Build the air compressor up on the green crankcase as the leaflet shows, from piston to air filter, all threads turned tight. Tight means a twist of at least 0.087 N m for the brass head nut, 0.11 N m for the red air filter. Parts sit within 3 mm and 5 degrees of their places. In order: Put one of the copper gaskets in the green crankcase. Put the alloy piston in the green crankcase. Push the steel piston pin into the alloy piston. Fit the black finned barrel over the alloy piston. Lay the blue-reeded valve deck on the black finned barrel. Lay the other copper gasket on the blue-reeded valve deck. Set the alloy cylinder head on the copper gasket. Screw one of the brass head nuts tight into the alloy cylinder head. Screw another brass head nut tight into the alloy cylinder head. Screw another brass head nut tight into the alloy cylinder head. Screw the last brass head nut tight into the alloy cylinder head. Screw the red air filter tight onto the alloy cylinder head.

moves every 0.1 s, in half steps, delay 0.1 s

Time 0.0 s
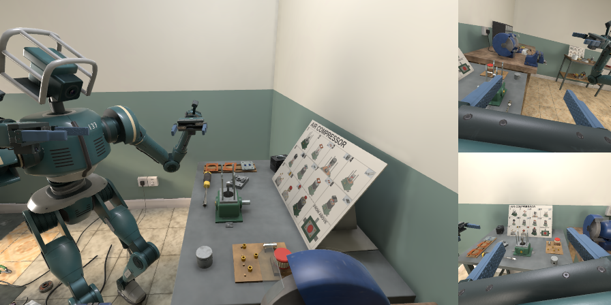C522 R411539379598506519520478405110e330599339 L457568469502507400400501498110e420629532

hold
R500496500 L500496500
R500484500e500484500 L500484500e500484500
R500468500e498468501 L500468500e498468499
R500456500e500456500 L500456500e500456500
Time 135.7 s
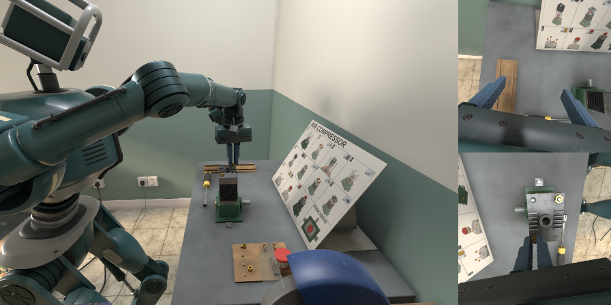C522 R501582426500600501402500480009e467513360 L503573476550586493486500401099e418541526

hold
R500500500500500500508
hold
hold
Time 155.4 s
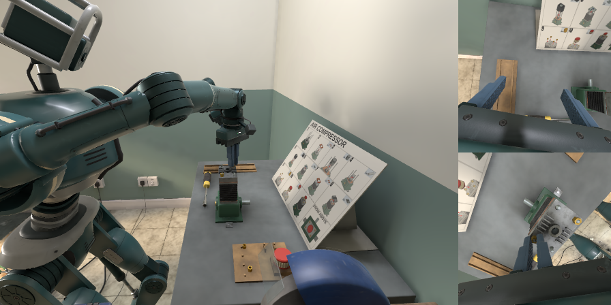C522 R501582426500600500430500429009e469517359 L503573476550586493486500401099e418541526

R500500500500530500500
hold
R500500500500504500504
hold
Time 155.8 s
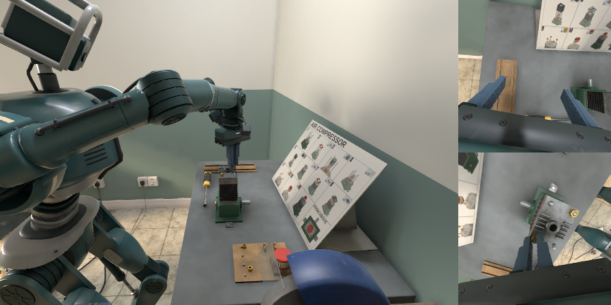C522 R501582426500600500421500438010e469517359 L503573476550586493486500401099e418541526

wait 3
R500500500500500500490
hold
R500500500500508500500
R500500500500518500500
R500500500500520500500
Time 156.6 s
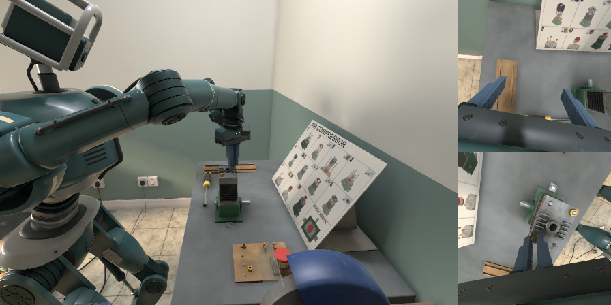C522 R501582426500600500418500443009e469517359 L503573476550586493486500401099e418541526

hold
hold
R500500500500502500510
R500500500500502500509
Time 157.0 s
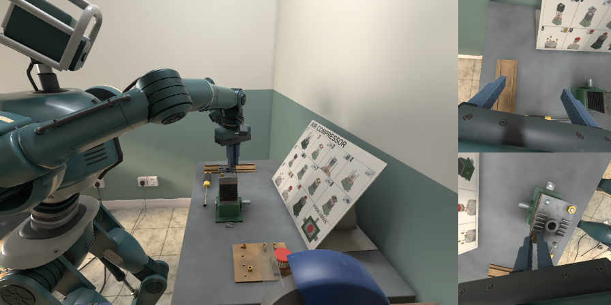C522 R501582426500600500415500447009e468516359 L503573476550586493486500401099e418541526

hold
hold
R500496500
R501480496
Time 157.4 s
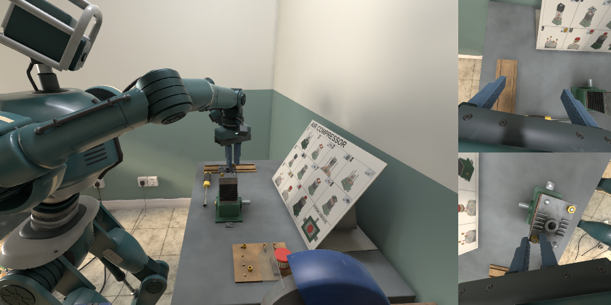C522 R501582426500600500415500447018e468516359 L503573476550586493486500401099e418541526

R502466490500496500504
R504470469500482500500
R503482443500466500500
R508492415500452500500
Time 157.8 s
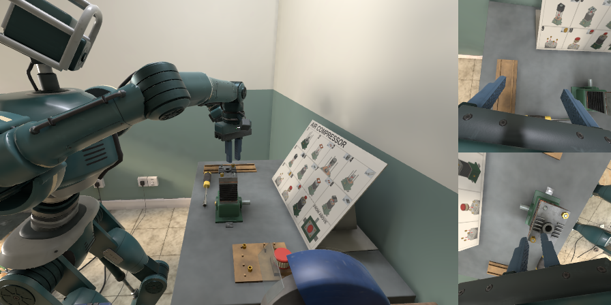C522 R501577422500600500420500440022e468514356 L503573477550586493486500401099e418541526

R509500400500442500500
R508516398500436500500
R508534404499436502500e502512413
R507554412499436502500
